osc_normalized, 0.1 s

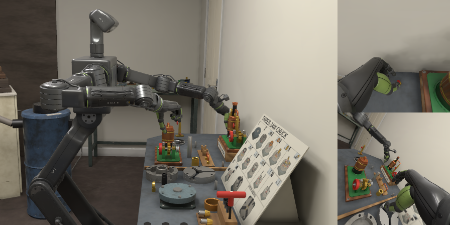R 363 -335 201, 28 30 -91, 61 68 41, 66, tips 15 6 124, 24 87 125, 7 87 125, -10 40 66, -21 39 59. L 703 121 65, 13 -23 -97, -87 -50 0, 10, tips 15 -29 124, 16 -65 125, 6 -43 74, -10 -40 66, -22 -39 59. Base. Camera 305 -1729 546, 3 98 -21, 100 -3 3

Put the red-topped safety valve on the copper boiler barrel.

[0.000, 0.000, 0.000, 0.000, 0.000, 0.000, -0.38, 0.000, 0.000, 0.000, 0.000, 0.000, 0.000, 0.000, 0.000, 0.000, 0.000, 0.000, 0.000, 0.000, 0.000, 0.000, 0.001, 0.000, -0.047, 0.000, 0.000, 0.000, 0.78, 0.000, 0.000, 0.000, 0.000, 0.000, 0.000, 0.000, 0.000, 0.000, 0.000, 0.000, 0.000, 0.000, 0.000, 0.000, 0.000, 0.000, 0.000]
